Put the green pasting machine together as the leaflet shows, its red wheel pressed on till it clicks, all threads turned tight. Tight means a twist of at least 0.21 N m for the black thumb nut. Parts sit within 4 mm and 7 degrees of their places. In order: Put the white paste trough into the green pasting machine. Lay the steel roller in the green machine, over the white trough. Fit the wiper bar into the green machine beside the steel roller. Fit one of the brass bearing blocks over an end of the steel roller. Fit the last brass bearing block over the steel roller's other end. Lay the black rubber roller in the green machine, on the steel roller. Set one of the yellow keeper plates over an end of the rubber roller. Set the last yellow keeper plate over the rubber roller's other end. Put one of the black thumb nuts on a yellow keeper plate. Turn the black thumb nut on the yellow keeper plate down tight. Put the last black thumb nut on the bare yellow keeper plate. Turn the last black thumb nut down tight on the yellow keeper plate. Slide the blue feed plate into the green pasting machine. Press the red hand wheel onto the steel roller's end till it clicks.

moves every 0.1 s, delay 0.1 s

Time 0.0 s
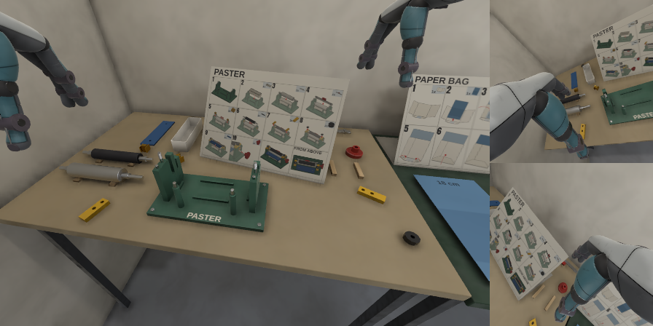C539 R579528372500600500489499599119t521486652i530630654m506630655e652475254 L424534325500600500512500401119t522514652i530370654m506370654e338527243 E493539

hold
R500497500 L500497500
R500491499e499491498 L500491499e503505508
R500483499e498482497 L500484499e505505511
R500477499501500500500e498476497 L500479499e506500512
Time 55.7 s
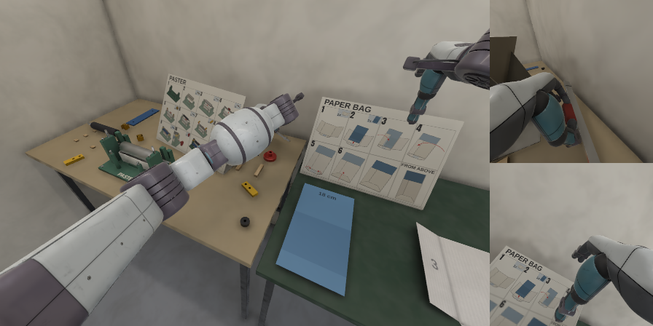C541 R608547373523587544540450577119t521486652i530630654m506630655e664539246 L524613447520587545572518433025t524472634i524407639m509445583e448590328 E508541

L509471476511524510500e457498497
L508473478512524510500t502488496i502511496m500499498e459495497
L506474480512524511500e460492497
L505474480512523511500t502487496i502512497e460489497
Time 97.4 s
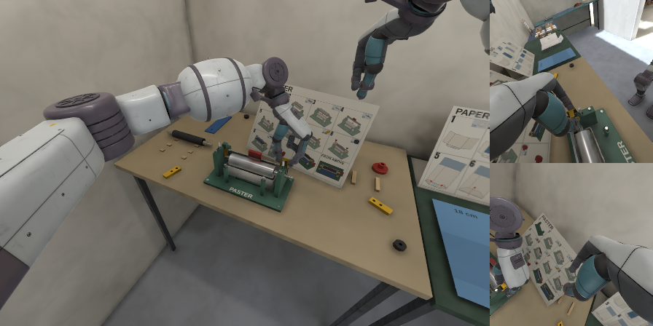C541 R572545377500600500514500599016t521533653i523583655m509554593e648531276 L533602375485598485409492541009t522463653i524423655m509445579e427551337 E508541

L499512500
L500515500
L500514500
L500512500
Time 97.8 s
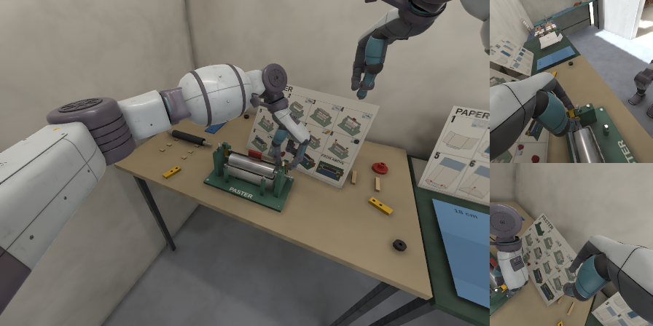C541 R572545377500600500514500599016t521533653i523583655m509554593e648531276 L533607375484598485409492541009t522463653i524423655m509445579e427553337 E508541

L500508500500499500500
L500504500
Lt502482495
hold
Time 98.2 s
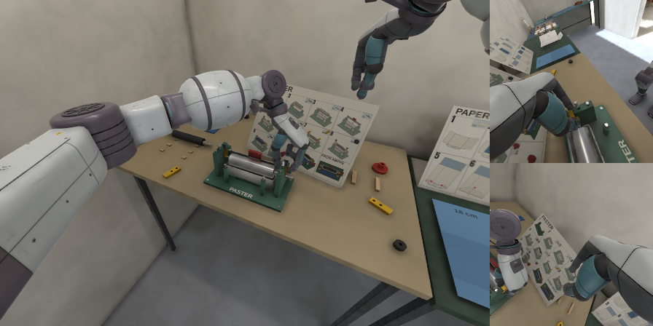C541 R572545377500600500514500599016t521533653i523583655m509554593e648531276 L533610375485598484409492540009t522463653i524423655m509445579e427556337 E508541

hold
Lt501491498i501509498
Lt501500500i500501500
Lt500501500i500499500
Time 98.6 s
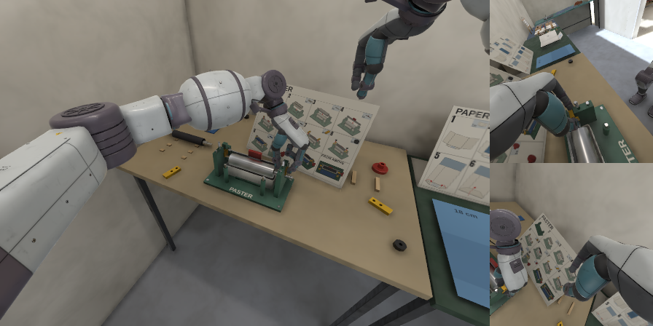C541 R572545377500600500514500599016t521533653i523583655m509554593e648531276 L533610375485598484409492540009t522463653i523423655m509445579e427556337 E508541

hold
Lt500501500i500500499
Li500499500
Lt501504500i500497500
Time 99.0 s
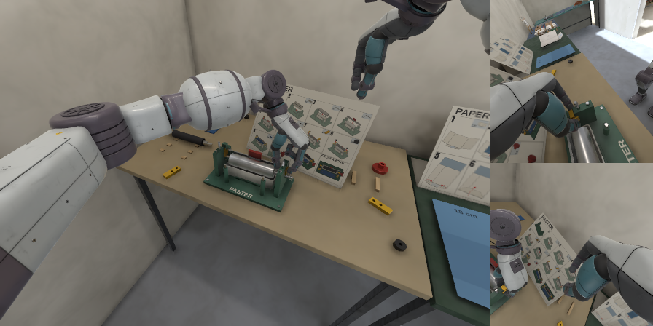C541 R572545377500600500514500599016t521533653i523583655m509554593e648531276 L533610375485598484409492540012t522465653i523421655m509445579e427556337 E508541

Li500496500
Lt500502500
Li499498500m500501505
L500495500t499499500m500500507
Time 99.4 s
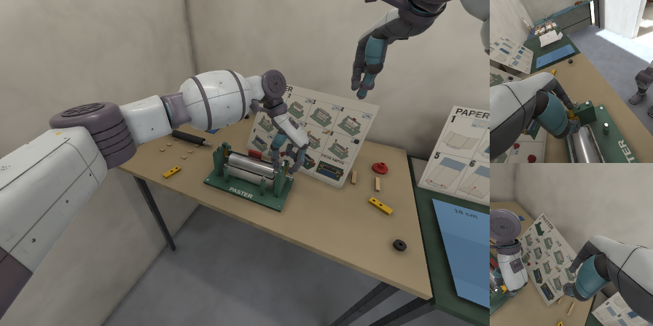C541 R572545377500600500514500599016t521533653i523583655m509554593e648531276 L533610375485598484409492540017t522468653i523417655m509445579e427556337 E508541

L500487500m500500507e499491501
L500478500m500500505e500486502
L500472500m500499504e500485502
L500467500m500500503e500484502
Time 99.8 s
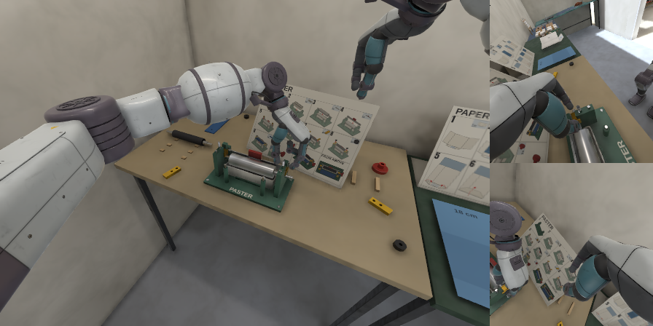C541 R572545377500600500514500599016t521533653i523583655m509554593e648531276 L533603375485598484409492540016t522467653i523416655m509445587e427552337 E508541

L500461500m500500503e501481502
L500459500m500500503e502480502
L501461500e502482501
L500477500499500500500m500500502e502489501
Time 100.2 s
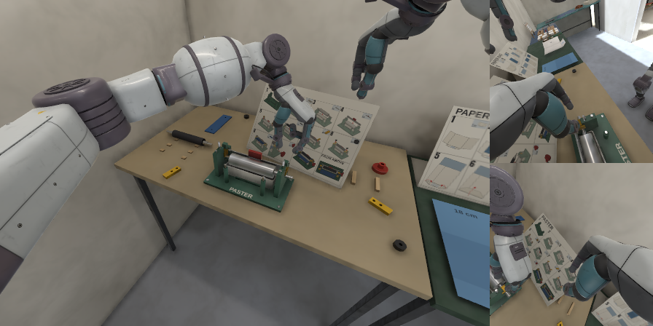C541 R572545377500600500514500599016t521533653i523583655m509554593e648531276 L533587375485598485409492540016t522467653i523416655m509445591e427544338 E508541

L500497500e500497500
L500510500m500501501
L500508501
hold
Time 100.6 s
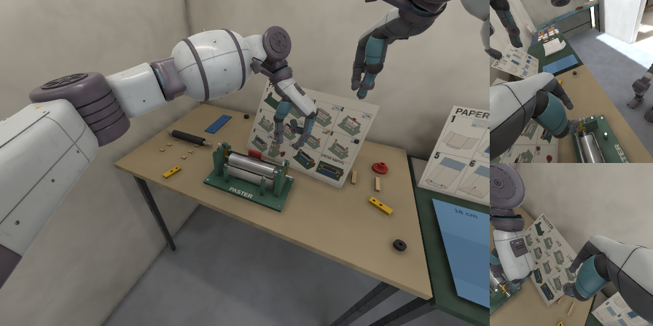C541 R572545377500600500514500599016t521533653i523583655m509554593e648531276 L533585375485598484409493541016t522467653i523416655m509446592e427542338 E508541

hold
hold
Lt500501500i500498500m500500501
Lt499511502i500486502m499499511
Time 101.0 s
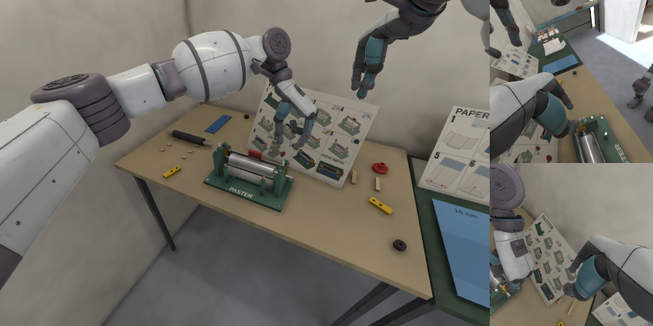C541 R572545377500600500514500599016t521533653i523583655m509554593e648531276 L533585375485598484409493540016t522467653i523416655m509446593e428543338 E508541

Lt499527502i504471502m497482542
Lt500537500i507466500m498450557
Lt501536497i509471498m499436549
Li508480496m503441521
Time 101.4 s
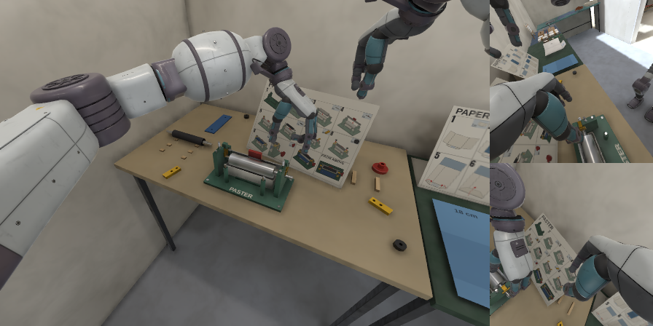C541 R572545377500600500514500599016t521533653i523583655m509554593e648531276 L533585375485598484409493540075t521497655i527385657m506418644e428543338 E508541

Lm503469503
Lm502484499
hold
Li500503501m500502500
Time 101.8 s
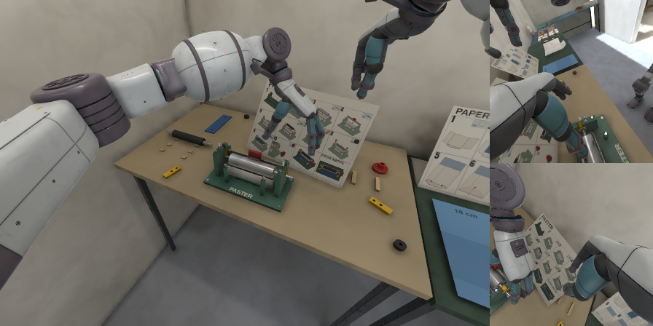C541 R572545377500600500514500599016t521533653i523583655m509554593e648531276 L533585375485598484409493540119t522513652i534370653m509372654e428543338 E508541

L493502505501497500500t500497501i500508501m500508500
L484504512502493500500t500493501i500511501m500511500
L472507521503488500500t500490501i500511500m500511500
L461509529504484500500t500489500i500510500m500511500e463501491
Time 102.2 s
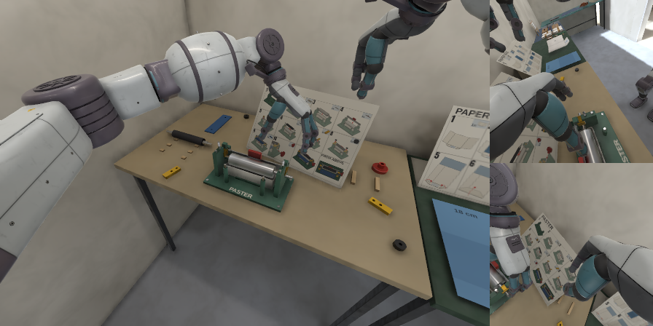C541 R572545377500600500514500599016t521533653i523583655m509554593e647531276 L528586378486598485406492534108t522508653i534380655m509380654e424543337 E508541

L453511534505481499500t500490500i500510500m500511500e456500488
L450512537505479499500t500489500i500511500m500511500e457501487
L450512537505478500500t500489500i500511500m500511500e460502486
L450512537506478500500t500488500i500511500m500511500e463502486
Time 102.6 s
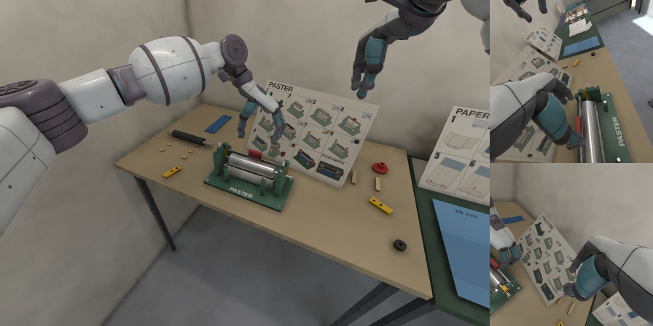C541 R572545377500600500514500599016t521533653i523583655m509554593e648531276 L509591393490599487401491505082t522495653i533393655m509393654e408544333 E508541

L450512537506478500500t500489500i500505500m500505500e465501485
L450513538506478500500t500491500i500505500m500504500e470503486
L450513538505479499500t500498500m500502500e473502486
L450513538505479499500t500502500i500501500m500501500
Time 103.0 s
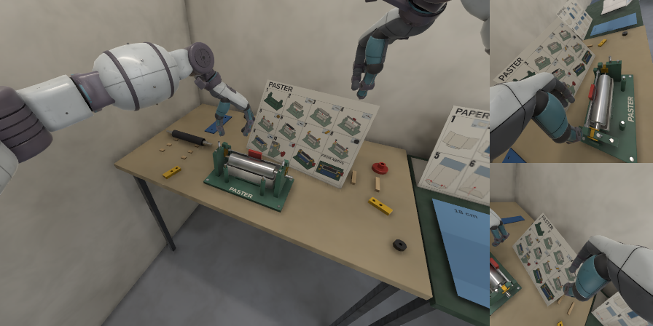C541 R572545377500600500514500599016t521533653i523583655m509554593e648531276 L487597410493599492404491472061t522483653i533401655m509401654e393545327 E508541

L450513538505478499500t499500500i500501500m500501500
L450513538505478498500t500496500i500502500m500502500e481503489
L450512537504478498500t500499500i500501500m500501500
L450512538504478498500t500499500
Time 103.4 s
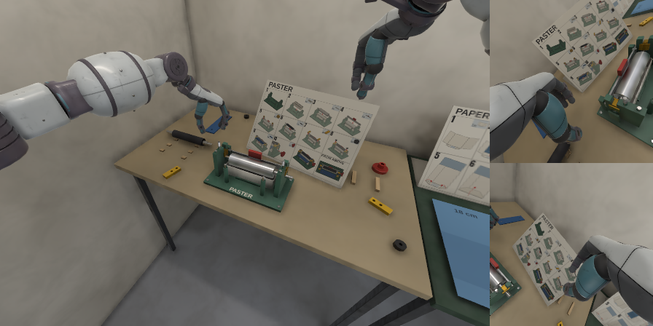C541 R572545377500600500514500599016t521533653i523583655m509554593e648531276 L466602426498600496418496442059t521482653i533403655m509403654e384546322 E508541

L451513538504478498500t500499500i500499500
L451514538504478498500t500499500e494501495
L454514535504479499500
L458514532504481499500
